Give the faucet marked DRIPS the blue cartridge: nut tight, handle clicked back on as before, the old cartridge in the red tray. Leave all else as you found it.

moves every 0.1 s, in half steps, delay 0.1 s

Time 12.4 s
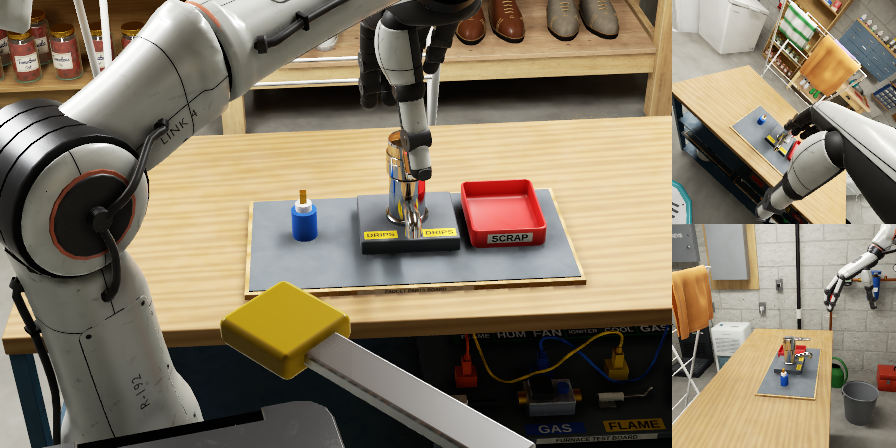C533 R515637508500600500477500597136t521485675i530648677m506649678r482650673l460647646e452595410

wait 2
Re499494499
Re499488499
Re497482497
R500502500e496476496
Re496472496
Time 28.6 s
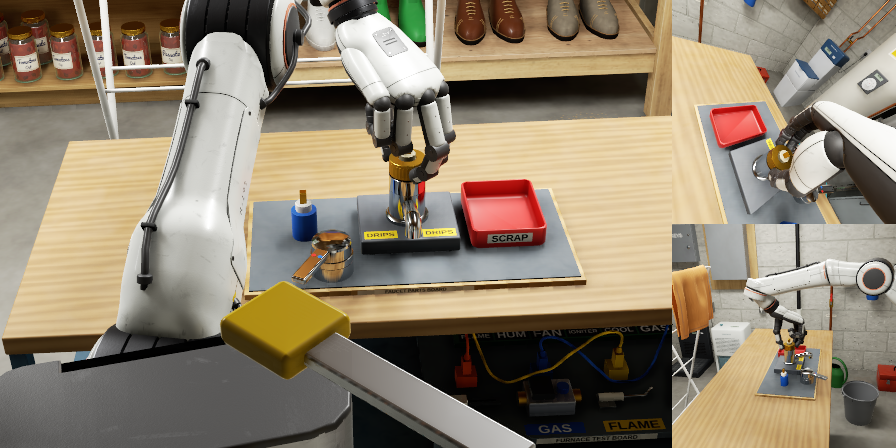C533 R522682572500600499563500423043t522534677i534597679m509598678r486557594l470556585e477604494

Rt502531491i498482495m500484495r500500496l501500496
Rt504543484i497476492m499478491r500500496
Rt504542485m499480492r500500496l501501496
Rt504543485i497475492m499478492r500500496l501501496
Rt503536489i497478494m500482494r500500496
Rt502530491i497482495m500485495r500501496l500501497
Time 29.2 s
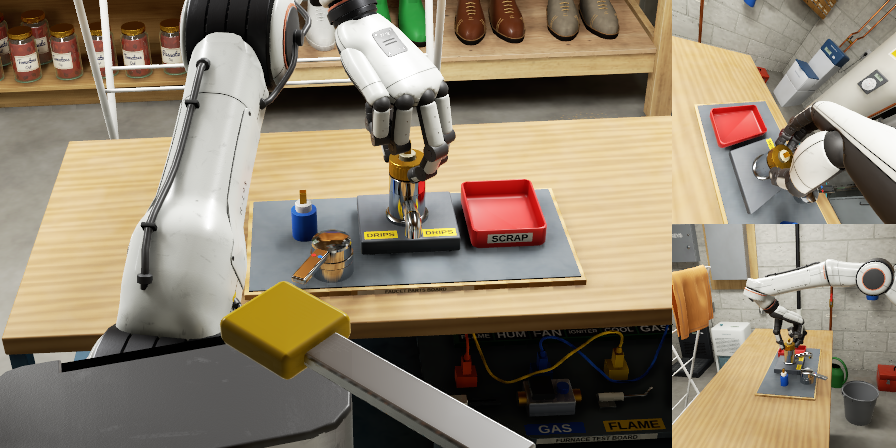C533 R522682572500600499563500423038t522536676i535595678m508596678r486557587l470557578e477604494

R499498499500496500500t503537488i496479494m500482493r500501496l500501497
R499498499500488500500t503536488r500501496l500501497
R499498499500474500500t503533490i497481494m500484494r499501496l500501497
R500498497500458500500t503532490
R498498496501442499500t503533490r499502498l500501498
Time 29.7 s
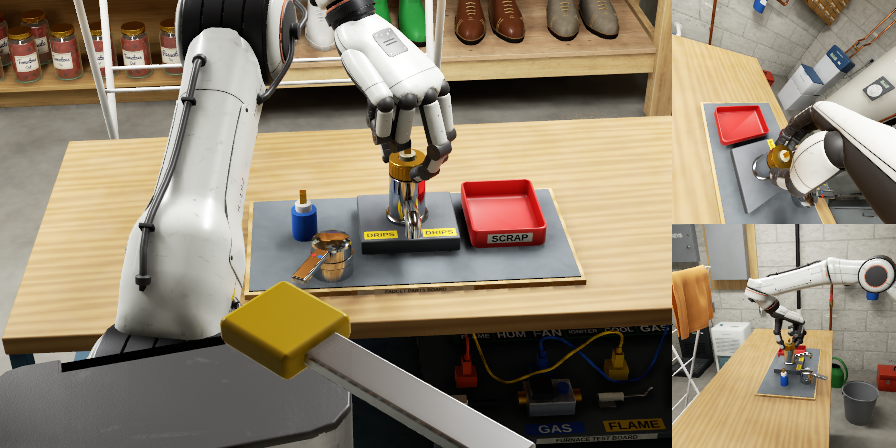C533 R522682572500600499574500432038t521536676i534596678m509596678r486558581l469558573e475598490

R497498497503426500500t504537488i497479494m499482493l500501499
R499498499501418501500t505544485i497476493m499479492r500502499
R500498497500414500500t505543484r500502499
R500498497501410499500i497476492
R500498497503410500500
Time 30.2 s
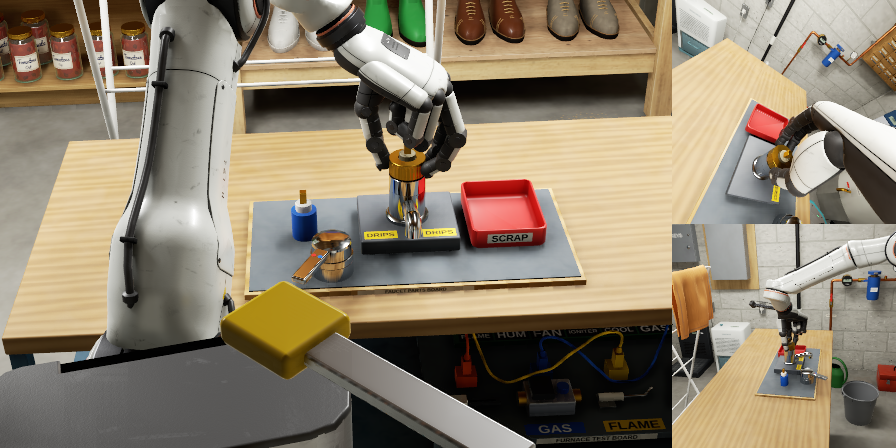C533 R522682572500600498600500491038t522536676i534595678m508596678r486560580l469560572e472582475

R498498496501408501500
R500498497501416501500
R500498497504434501500
R498498496504452501500
R500498497501460501500
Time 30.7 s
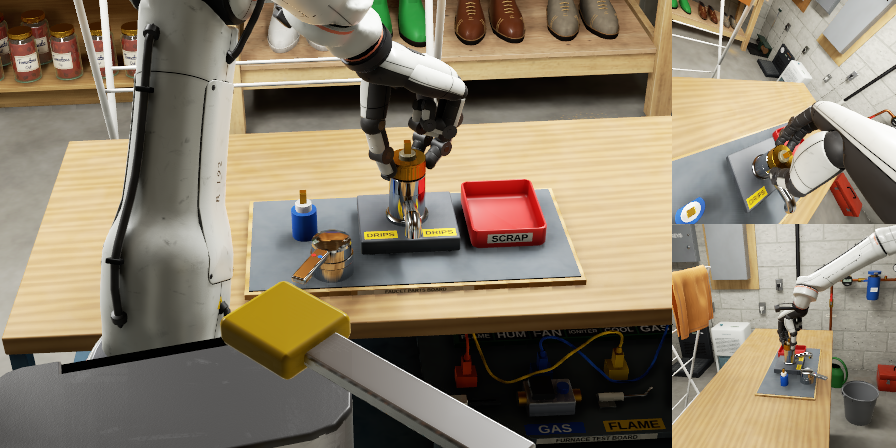C533 R522682572501600499574500567038t522536676i535595678m508596678r486561579l469560572e474571456

R499500499500464503500
R499500499500464503500
R500500497501464501500
R499500499501466501500
R499500499501466501500
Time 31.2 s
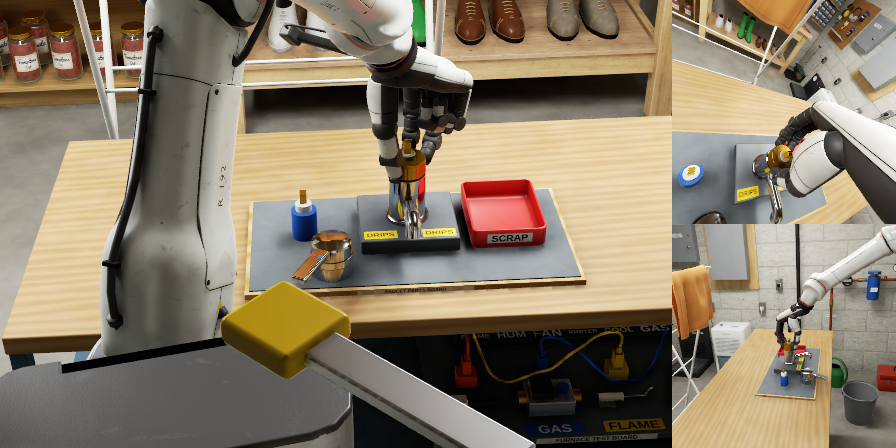C533 R522682571501600500546500589038t521536676i535595678m508596678r486561579l469560572e477571454

R499498499500468503500
R499498499500468503500
R499500499501466501500
R499498499501468501500
R499498499499464501500
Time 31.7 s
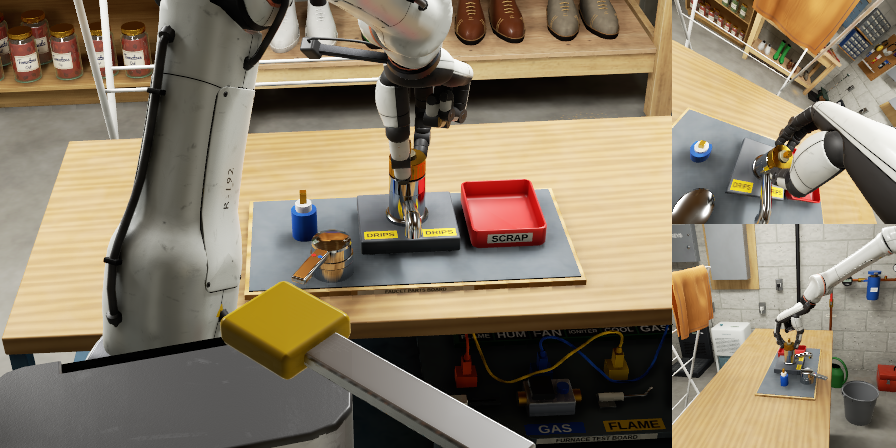C533 R522682571501600500520500598038t521536676i535595678m508596677r486561579l469560572e480572454

R499498499499454501500
R499498499501450501500
R499498499501450501500
R499498499500446503500
R499498499500430503500
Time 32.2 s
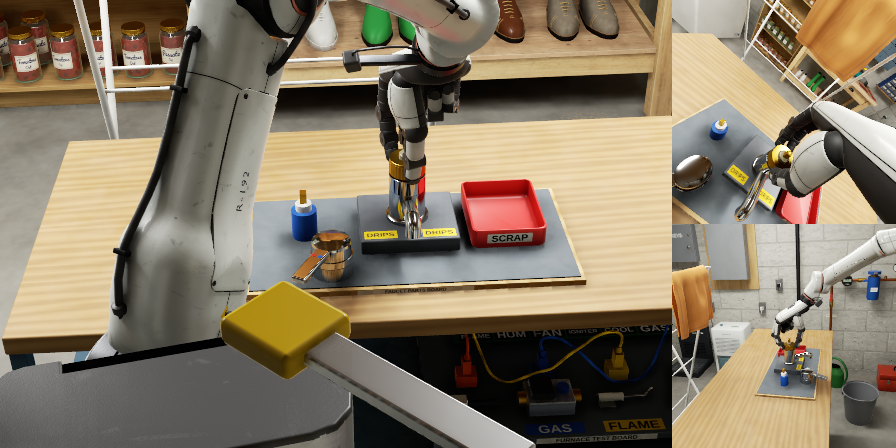C533 R522682571501600500473500596038t521536676i535595678m508595677r486561579l469560572e488577460

R499498499499418501500
R497498500499414501500t506544484
R499498499499416501500
R499498499499418501500
R499498499497424503500
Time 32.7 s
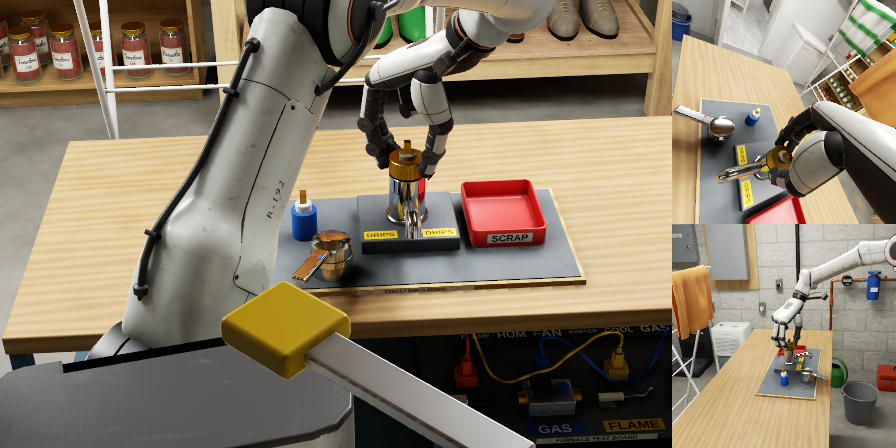C533 R522682571501600501418500557038t523535676i535595678m508595677r486561579l469560572e497589473

R499496499497434503500
R497494500497452500500
R497494500497470500500
R499492499497482500500
R499490499497490500500
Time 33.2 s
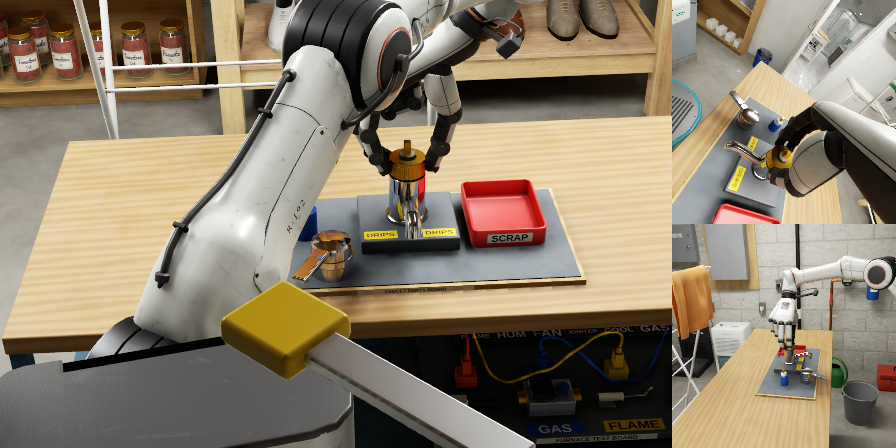C533 R522682572500600501400500505038t524535677i535595678m509594677r486561579l469560572e503608486

hold
hold
R497494497500500500500t501540487i496478494m500483494
R497496497t500519496i498490498m500492498
R497496497500504500500t501500500i500501500m499500500
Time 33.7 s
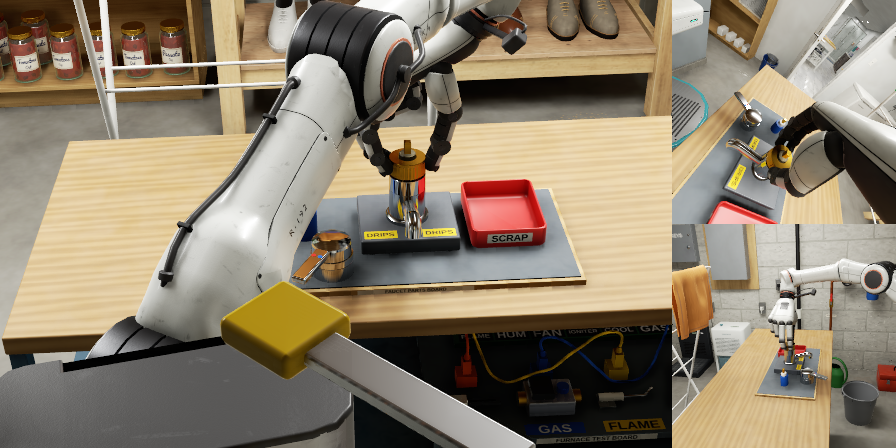C533 R522682572500600501400500502038t524535677i534595678m509595678r486561579l469560572e503609487

R497498497499510499500t500499500m500501500
R500498497499526499500t501499500i500502500m500502500
R500498497500544500500t500500499i500502500m500502500
R500498494501562499500t501498500i500504500m500504500
R500498494501576499500t499495500i500507500m500507500r500500504l501498505
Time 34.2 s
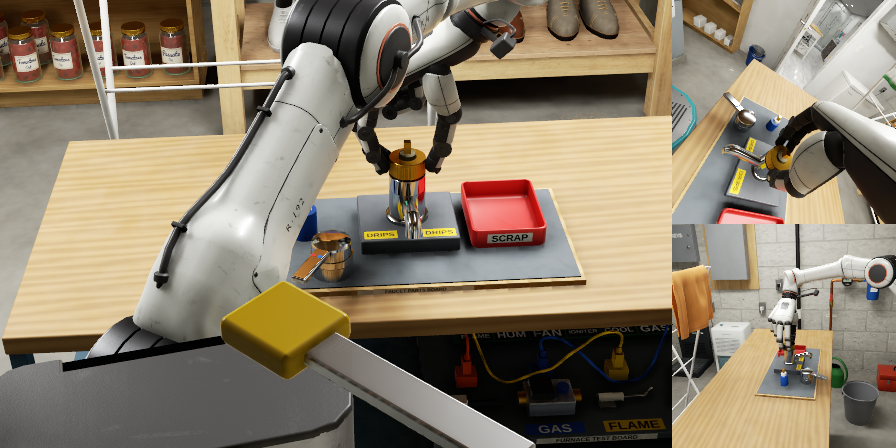C533 R522682572499600500404499527045t524531677i535598678m508597678r486561579l469560572e501598480

R498496496501584499500t498496500r500498506l500498504
R498496496503586497500t498498500i499503500r500497510l501497508
R500496494503586497500t499501500l500500505
R500496494503582497500r500501505l500501504
R501498496503578497500t499501500r500500503l500500502
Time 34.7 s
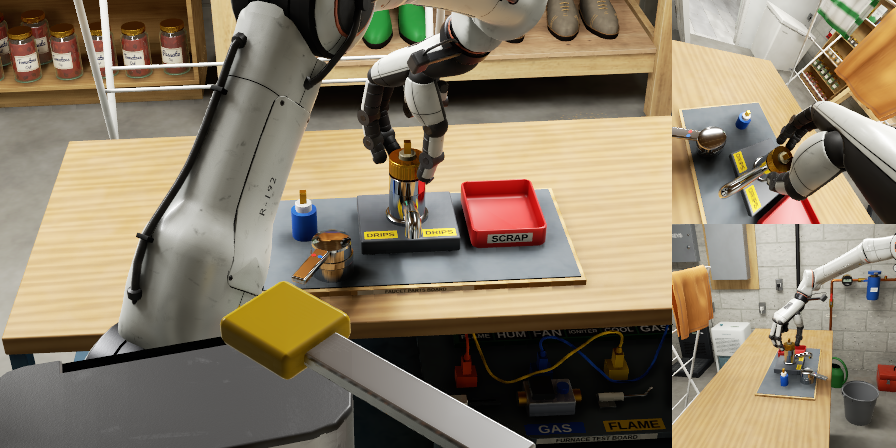C533 R521682572499600499444500583055t522527677i534604678m508604678r486558589l469557580e493582466

R498498496501566496500r500500503l500500502
R498496496501552496500
R500496497501544496500r500499502l501499501
R500498497501540496500l501499501
R499498499500540497500
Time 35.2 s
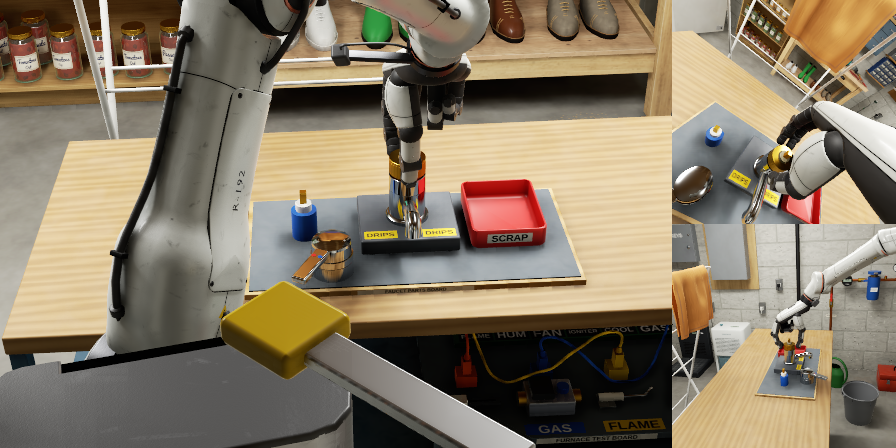C533 R522682571499600500499500600054t521528677i534604678m508604678r486558593l469557583e483573456

R499498499500538497500l501499501
R500498497500536497500
R499496499500534497500
R500496500500534497500
R500496500500532497500
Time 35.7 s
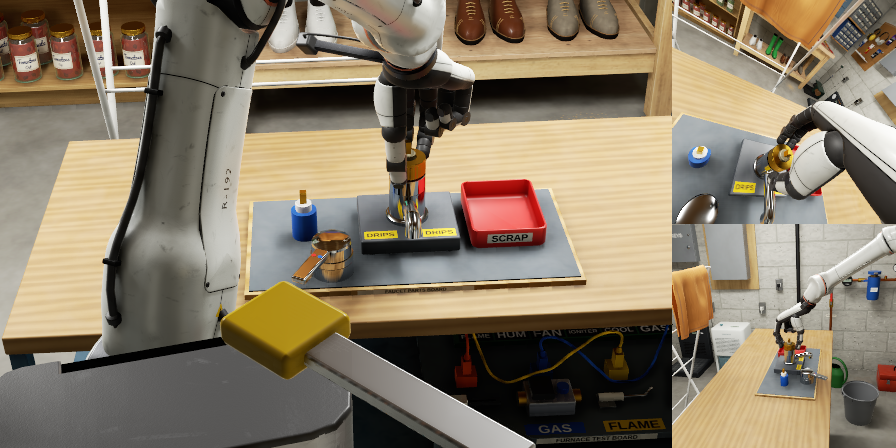C533 R521682571499600500537501593054t521528677i534604678m508604678r486557594l470555584e478571454

R499496499500532497500
R499496499500534497500
R499496499500540497500
R500496500498544496500
R500496500498544496500
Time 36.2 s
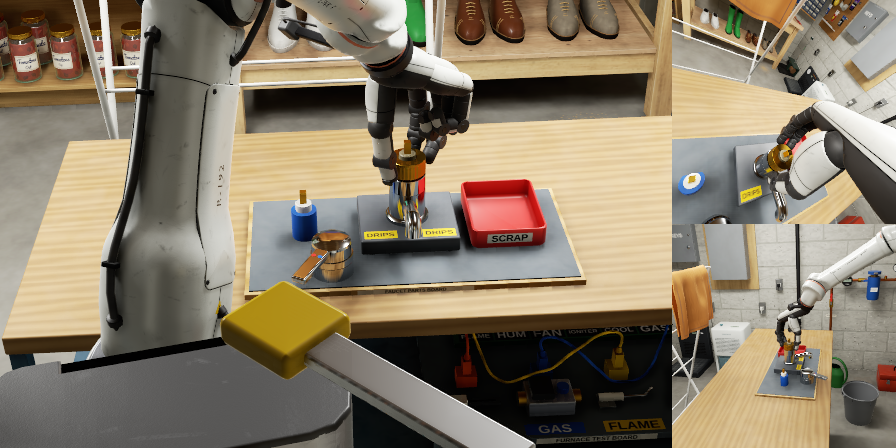C533 R521682571499600500566501575054t521528677i534604678m508604678r486557594l470555584e474571456

R501496501500546497500
R501498499500562497500
R500498500500582497500
R499498501499590499500
R500498503497592497500
